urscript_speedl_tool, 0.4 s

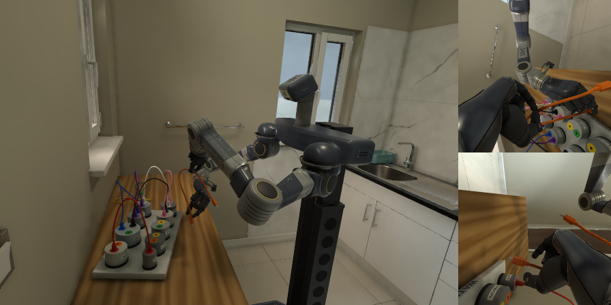R -120 510 930, -50 65 -57, 65 -16 -75, 17, tips 15 25 124, 15 70 125, 7 44 74, -10 40 66, -21 39 59. L -117 334 926, -42 89 15, -34 0 -94, 0, tips 18 -38 108, 19 -52 109, 7 -45 62, -10 -44 56, -22 -42 51. Base. Camera 1504, 2 26 97, 100 -6 0

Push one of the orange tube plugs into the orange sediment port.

speedl(in_tool([0.000, 0.000, 0.000, 0.00, 0.00, 0.00]), a=5) # right
rq_move(234) # right
set_thumb([0.000, 0.012, 0.000]) # right
set_index([0.000, -0.014, 0.000]) # right
set_middle([0.000, 0.000, 0.000]) # right
set_ring([0.000, 0.000, 0.000]) # right
set_little([0.000, 0.000, 0.000]) # right
speedl(in_tool([0.000, 0.000, 0.000, 0.00, 0.00, 0.00]), a=5) # left
rq_move(255) # left
set_thumb([0.000, 0.000, 0.000]) # left
set_index([0.000, 0.000, 0.000]) # left
set_middle([0.000, 0.000, 0.000]) # left
set_ring([0.000, 0.000, 0.000]) # left
set_little([0.000, 0.000, 0.000]) # left
set_base([0.000, 0.000, 0.000])
